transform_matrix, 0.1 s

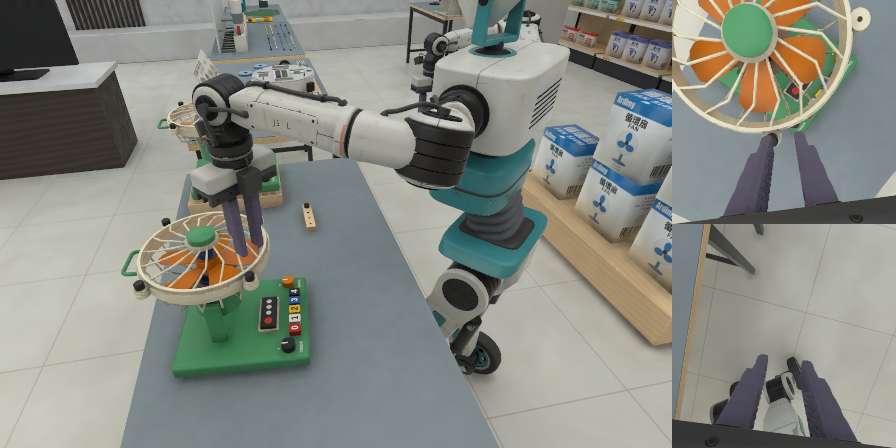R 352 -284 211, 0 0 -100, -55 -83 0, 38. L 215 621 312, 0 0 -100, -1 -100 0, 25. Base. Camera -270 945 756, 53 -61 -59, -77 -64 -2
right matrix: 0.833 -0.553 -0.002 0.352 -0.553 -0.833 0.001 -0.284 -0.002 0.000 -1.000 0.211; gripper: 0.038
left matrix: 1.000 -0.014 0.000 0.215 -0.014 -1.000 0.001 0.621 0.000 -0.001 -1.000 0.312; gripper: 0.025
base: 0.000 0.000 0.000

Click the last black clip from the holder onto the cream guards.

right matrix: 0.833 -0.553 -0.002 0.352 -0.553 -0.833 0.001 -0.285 -0.002 0.000 -1.000 0.211
left matrix: 0.997 -0.074 0.000 0.247 -0.074 -0.997 0.000 0.574 -0.001 0.000 -1.000 0.319; gripper: 0.032
